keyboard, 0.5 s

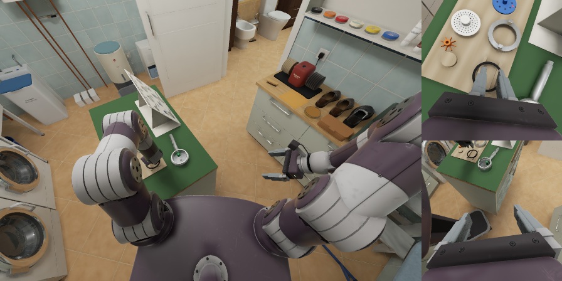R 235 576 265, -61 73 30, 40 -5 92, 94. L -342 787 410, -41 82 39, 68 -1 73, 25. Base. Camera 868, 0 83 55, 100 0 0

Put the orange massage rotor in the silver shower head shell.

L> a114 f7 s31 q17 z3
